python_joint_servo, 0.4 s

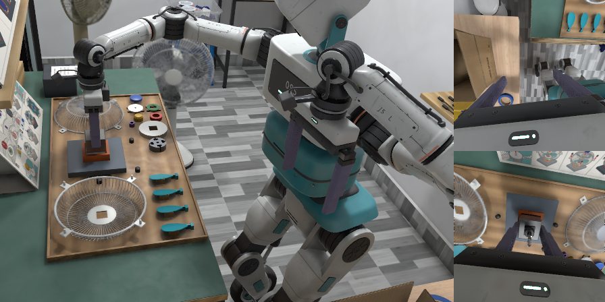R joints 96 44 -99 72 -84 87 -141, 561 -318 91, 0 0 -100, -18 -98 0, 56. L joints 135 67 -91 123 129 -112 64, 282 278 307, 0 0 -100, 0 -100 0, 128. Torso joints 335. Base. Camera 788 803 865, -42 -70 -58, -89 45 10
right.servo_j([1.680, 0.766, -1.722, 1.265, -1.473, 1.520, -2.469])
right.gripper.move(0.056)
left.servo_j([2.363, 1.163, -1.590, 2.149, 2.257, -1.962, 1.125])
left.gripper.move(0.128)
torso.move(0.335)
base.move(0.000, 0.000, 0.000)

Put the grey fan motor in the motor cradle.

right.servo_j([1.646, 0.769, -1.728, 1.276, -1.490, 1.480, -2.459])
right.gripper.move(0.046)
left.servo_j([2.364, 1.166, -1.589, 2.151, 2.258, -1.963, 1.125])
